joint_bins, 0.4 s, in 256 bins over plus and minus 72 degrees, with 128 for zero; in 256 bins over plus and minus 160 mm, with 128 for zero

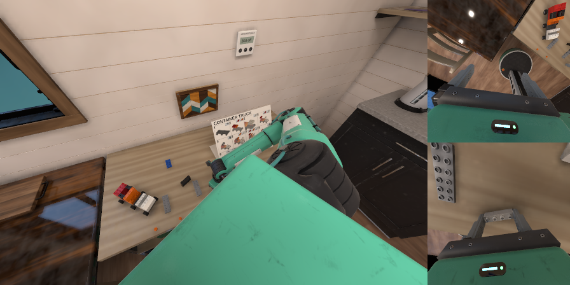R joints 36 65 -89 118 -137 62 63, 326 -323 18, 0 -1 -100, 3 -100 1, 63. L joints 143 78 -122 129 110 -99 50, 391 373 500, 0 0 -100, 0 -100 0, 110. Torso joints 772. Base. Head -46 49. Camera 108 -56 797, 46 -47 -75, -72 -70 0

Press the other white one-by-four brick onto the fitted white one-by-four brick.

130 128 129 131 130 132 129 115 128 128 128 128 128 128 128 255 128 128 128 128 128 128
